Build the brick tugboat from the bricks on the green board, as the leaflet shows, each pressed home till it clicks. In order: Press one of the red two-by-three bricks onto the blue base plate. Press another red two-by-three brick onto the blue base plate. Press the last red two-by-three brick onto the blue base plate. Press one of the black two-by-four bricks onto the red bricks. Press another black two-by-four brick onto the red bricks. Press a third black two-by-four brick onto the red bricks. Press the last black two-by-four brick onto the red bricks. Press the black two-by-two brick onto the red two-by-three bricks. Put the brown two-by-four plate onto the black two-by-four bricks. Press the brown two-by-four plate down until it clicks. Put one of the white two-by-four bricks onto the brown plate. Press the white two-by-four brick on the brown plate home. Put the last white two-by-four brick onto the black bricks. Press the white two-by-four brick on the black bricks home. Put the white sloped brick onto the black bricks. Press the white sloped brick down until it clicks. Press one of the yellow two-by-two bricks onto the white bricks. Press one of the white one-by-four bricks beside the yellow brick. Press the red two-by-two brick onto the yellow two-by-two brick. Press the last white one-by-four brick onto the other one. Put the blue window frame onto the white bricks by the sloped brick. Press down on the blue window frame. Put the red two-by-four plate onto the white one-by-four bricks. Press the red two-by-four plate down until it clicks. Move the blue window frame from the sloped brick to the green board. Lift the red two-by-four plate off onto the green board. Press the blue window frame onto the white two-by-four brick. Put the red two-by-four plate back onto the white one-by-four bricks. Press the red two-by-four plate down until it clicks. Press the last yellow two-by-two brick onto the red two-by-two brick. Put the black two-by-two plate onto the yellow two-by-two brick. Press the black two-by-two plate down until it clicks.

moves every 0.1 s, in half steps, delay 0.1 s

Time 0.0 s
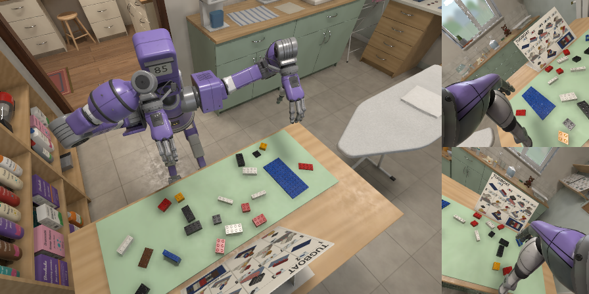C552 R452646365500600500533500406096t515488623i521606624m504606625r487607622e377625366 L560648407500600500467500594096t515512623i521394624m504394625r487393622e553649485

hold
R500496500 L500496500
R500486502e510500491 L500486502e497484505
R499472502e516494488 L499472502e496468507
R500460502e516484488 L499458502e494452510
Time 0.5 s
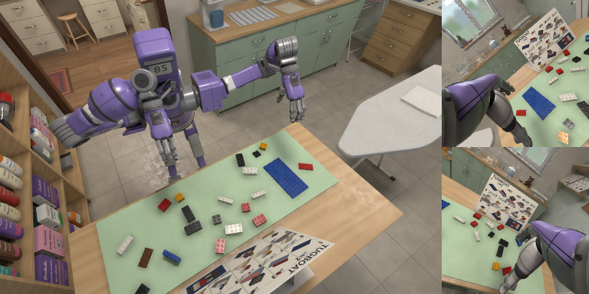C552 R452643365500600500533500406096t515488623i521606624m504606625r487607622e378624365 L560644407500600500467500594096t515512623i521394624m504394625r487393622e552646486

R500450500e515474494 L500450500e492442510
R500444500498500500500e516468498 L500442500e488434511
R500448500e512468499 L500448500498500500500e490440511
R498452500e508468500 L500454500e492448510
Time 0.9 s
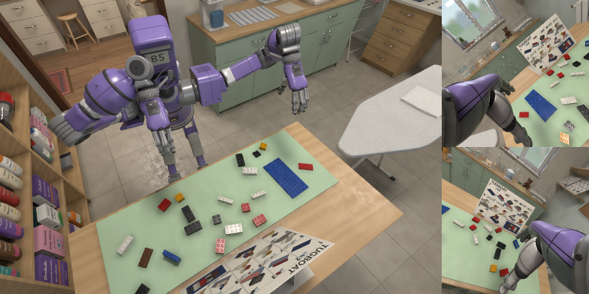C552 R452632365500600499533499406096t515488623i521606624m504606625r487607622e381619364 L560634408500600500467500594096t515512623i521394624m504394625r487393622e550633488

R500456500e506466501 L500456500e494450508
R500456500e503464503 L500456500e494448508
R500458502e501462504 L500456500500500498500e496450507
R500458500e499460504 L500458500e496452507
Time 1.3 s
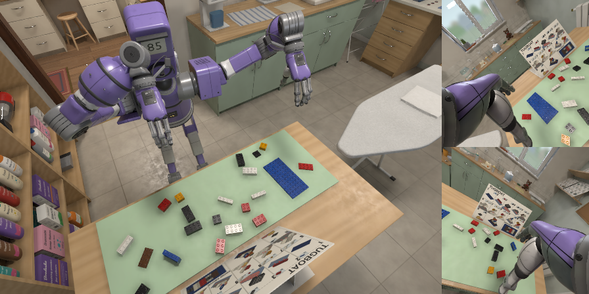C552 R452623365500600499533499406096t515488623i521606624m504606625r487607622e382611365 L560625407500600499467501594096t515512623i521394624m504394625r487393622e549622489

R500454500e499458506 L500454500e494448508
R500456500e499460506 L500456502e494448508
R500460500e499462504 L500460500e494450508
R500458500e499462504 L500460500e494450508
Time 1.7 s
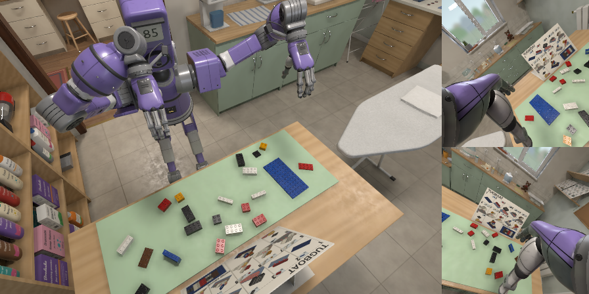C552 R452614365500600499533499406096t515488623i521606624m504606625r487607622e382603366 L560616408501600499467501594096t515512623i521394624m504394625r487393622e548612491

R500460500e499464504 L500460500e494450508
R500464500e499466504 L500464500e496450507
R501474498e497470503 L501472498e498454509
R501486496502500500500e496480501 L501486496500500502500e499466506
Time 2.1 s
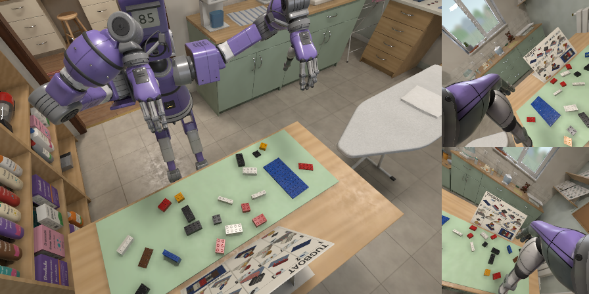C552 R452607365500600499533499406096t515488623i521606624m504606625r487607622e382596367 L560608408501600499467501594096t515512623i521394624m504394625r487393622e547601493

R501500496 L501500496502500501500e500488502
Le500500498
hold
hold
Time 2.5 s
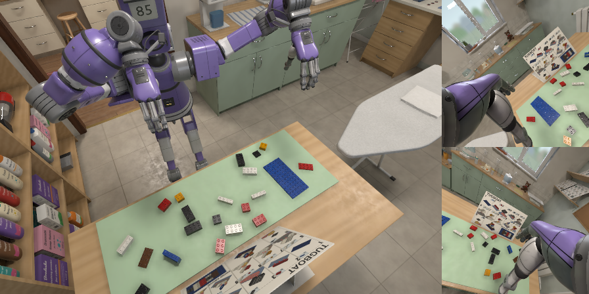C552 R452607365500600501533501406096t515488623i521606624m504606625r487607622e382596367 L560609407500600500467500594096t515512623i521394624m504394625r487393622e547600492

hold
hold
Ri501500500r500494501
Ri502500500m501500500r500467498
Rm502500500r502439474
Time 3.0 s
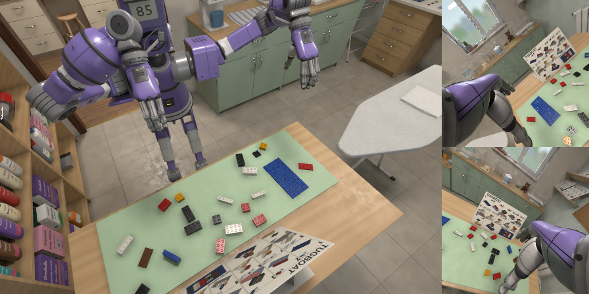C552 R452607365500600500533500406096t515488623i522605624m504606625r487602622e382595367 L560608407500600500467500594096t515512623i521394624m504394625r487393622e547600493

Ri502500500m502500500r502446453
Rr505472451
Rr502493474
Rr500498492
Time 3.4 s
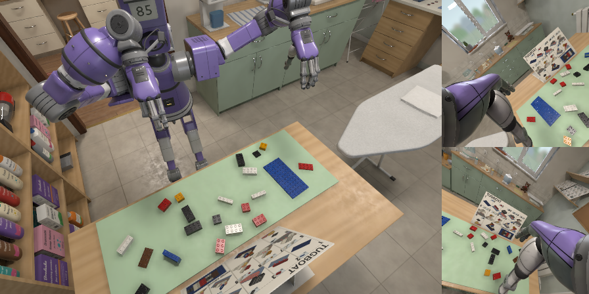C552 R452607365500600500533500406096t515488623i524605624m506606625r490541573e382595367 L560608407500600500467500594096t515512623i521394624m504394625r487393622e547600493

Rr500500495
R498504499500498500500t500505501i500492501m500495500
R494512493500494500500t500510501i500486501m500489500e484504500
R490534486500490500500t500511501i500486500m500488500e463508501
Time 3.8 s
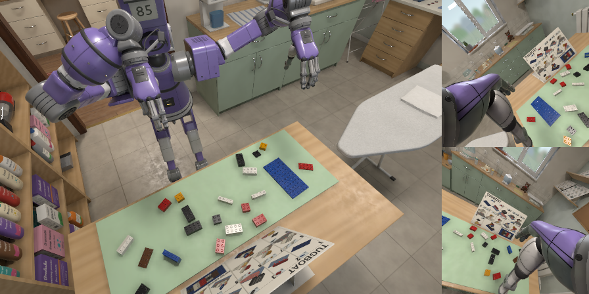C552 R452608365500600500534500406096t515491624i524600625m506603625r490540566e380596367 L560608407500600500467500594096t515512623i521394624m504394625r487393622e547600493

R487564479500486500500t500513500i500489500m500488500e448526496
R482592476500482500500t500512500i500495500m500488500e442552489
R481604474500480500500t500511500i500494500m500489500e441568487
R481608474500478500500t500506500i500495500m500495500e442574489
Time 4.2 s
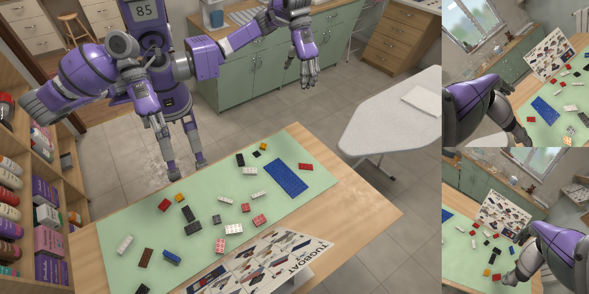C552 R449622360500600500544500410065t515507624i524587625m506587625r490540566e369605365 L560608407500600500467500594096t515512623i521394624m504394625r487393622e547600493

R481608474500478500500i500498500m500499500e444574497
R479606474500480500500t500509499i499496500m500496499r500500498
R479606472500480500500t500501500i500499500m500499500r499500500
R481606472500480498500r500500501
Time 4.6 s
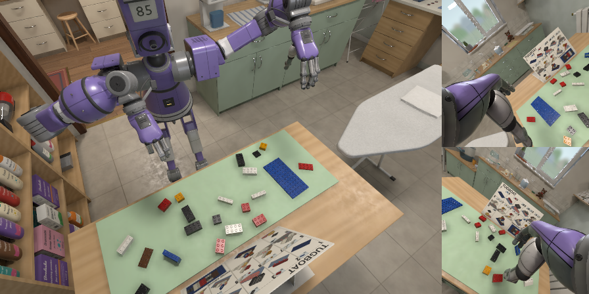C552 R445644355499600500557500418052t515515624i523582625m506582625r490540565e358620365 L560608407500600500467500594096t515512623i521394624m504394625r487393622e547600493

R481606472500480498500r500500501
R481606474500480500500
R481606474500480500500e458548522
R481608472500480500500
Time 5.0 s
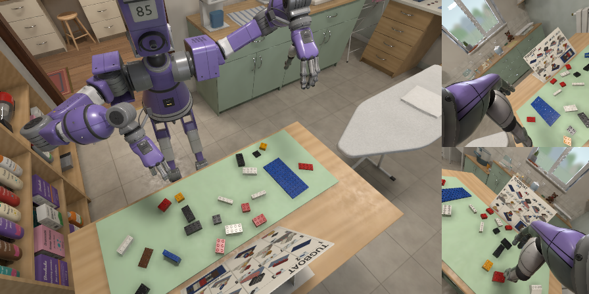C552 R441666349500600500568500427055t515512624i524582625m506583625r490540566e349632369 L560608407500600500467500594096t515512623i521394624m504394625r487393622e547600493

R479606472500480500500
R479604474500480500500
R481600474500480498500
R484590477498484499500
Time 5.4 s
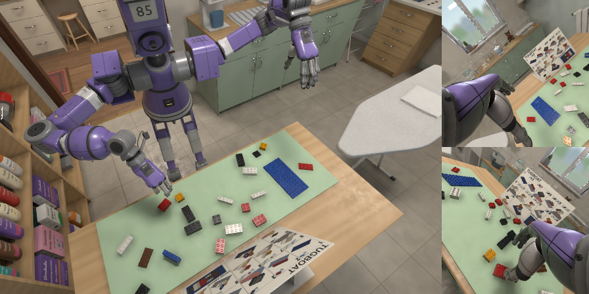C552 R437687344499600500578501437055t515512624i524582625m506583625r490540566e344641373 L560608407500600500467500594096t515512623i521394624m504394625r487393622e547600493

R488570482498488500500
R491542490500492500500e497506505
R497518495
R500504498
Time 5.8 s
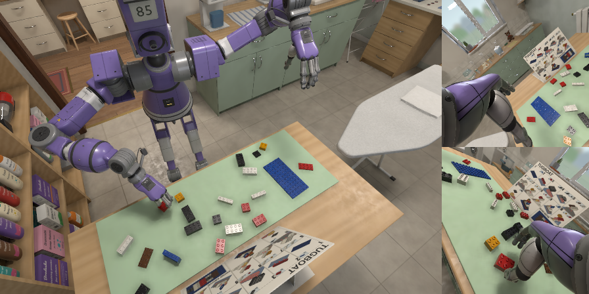C552 R435700341500600500583500444055t515512624i524582625m506583625r490540566e343643374 L560608407500600500467500594096t515512623i521394624m504394625r487393622e547599493

hold
hold
hold
R498520500t500505500i500495500m500495500
R496542499500502500500
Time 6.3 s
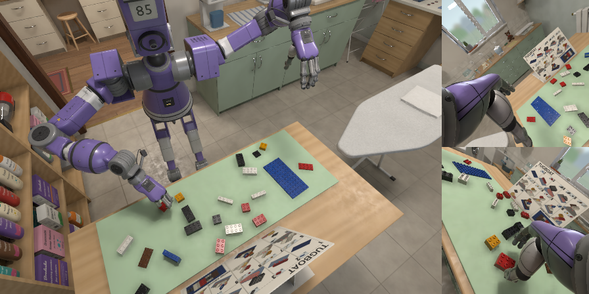C552 R435700341500600500583500444055t515512624i524582625m506583625r490540566e343644374 L560608407500600500467500594096t515512623i521394624m504394625r487393622e547599493

R496554499t500505500i500495500m500495500
R500546498t500504500i500495500m500495500
R500530500t500504500i500495500m500495500
Rt500504500i500495500m500495500
